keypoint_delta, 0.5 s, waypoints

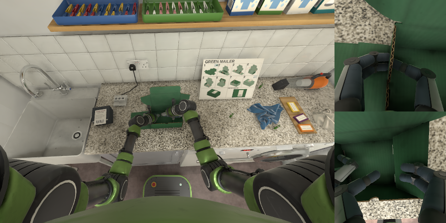R 33 832 451, -2 95 30, 100 0 6, 39, tips 0 -29 130, 12 28 131, -12 25 130. L -114 885 488, -5 77 64, 100 0 7, 0, tips 0 7 127, 12 -8 129, -12 -9 128. Base. Head 0 60. Camera 895, 0 86 50, 100 0 0

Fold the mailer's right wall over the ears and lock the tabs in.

R502504501494499499503500500t500500500i500500500m500504502 L500514497505499502496498501t500495497i500505498m500506499 B500500500
